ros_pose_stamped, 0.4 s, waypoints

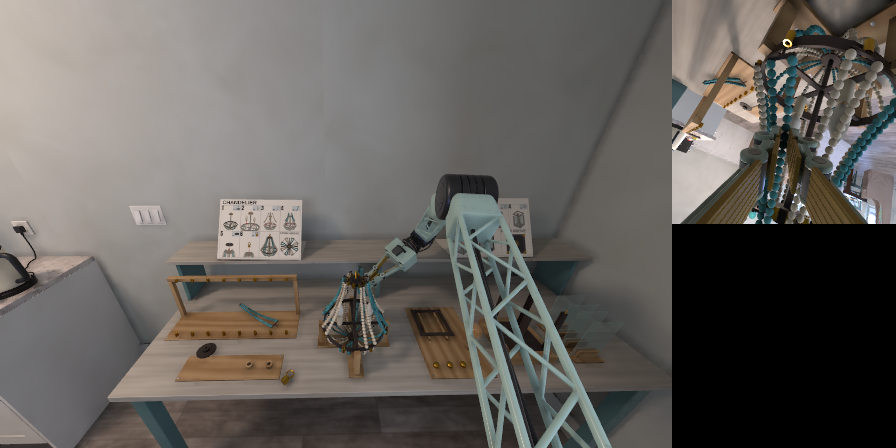R 852 65 256, -37 79 -50, -82 -52 -22, 10. Base. Camera 72 209 907, 91 -1 -42, -1 -100 0
pose: {position: {x: 0.8517, y: 0.0653, z: 0.2564}, orientation: {x: -0.784, y: 0.367, z: 0.384, w: 0.321}}
gripper: {position: 0.0098}
base: {forward: 0.0000, left: 0.0000, turn_left: 0.000}

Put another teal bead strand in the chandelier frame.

pose: {position: {x: 0.8528, y: 0.0662, z: 0.2519}, orientation: {x: -0.784, y: 0.367, z: 0.384, w: 0.321}}
gripper: {position: 0.0000}
